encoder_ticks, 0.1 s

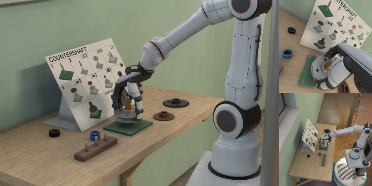R joints 24 -10 134 -15 22 9, 500 -181 62, 1 1 -100, 87 -50 0, 99, tips 21 6 177, 34 126 178, 9 127 178, -15 61 79, -31 60 72. Torso joints 392. Base. Camera -124 1343 652, 34 -89 -30, -94 -35 -2
2317,1931,3573,1873,2303,2153,99,21,6,177,34,126,178,9,127,178,-15,61,79,-31,60,72,392,0,0,2048

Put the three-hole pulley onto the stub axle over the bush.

2317,1941,3585,1865,2275,2175,85,23,42,174,33,109,177,9,107,176,-14,60,79,-30,59,72,393,0,0,2048
